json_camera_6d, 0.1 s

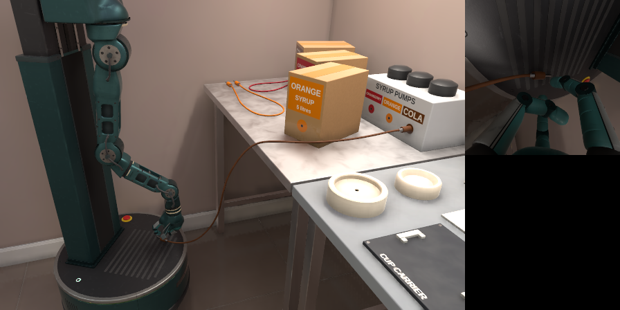R -282 323 1537, -38 61 70, -64 -72 28, 35, tips 0 30 106, 21 12 153, -21 12 152. Base. Camera 1290, 0 -89 -45
{"arm": {"position": [-0.282, 0.323, 1.537], "rotation": [-0.673, 0.335, -0.659, -0.636, -0.717, 0.285], "gripper": 0.035, "thumb": [0.000, 0.030, 0.106], "index": [0.021, 0.012, 0.153], "middle": [-0.021, 0.012, 0.152]}, "base": [0.000, 0.000, 0.000]}

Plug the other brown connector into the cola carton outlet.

{"arm": {"position": [-0.282, 0.323, 1.537], "rotation": [-0.673, 0.334, -0.661, -0.638, -0.714, 0.288], "gripper": 0.035, "thumb": [0.000, 0.030, 0.106], "index": [0.021, 0.012, 0.153], "middle": [-0.021, 0.011, 0.152]}, "base": [0.000, 0.000, 0.000]}
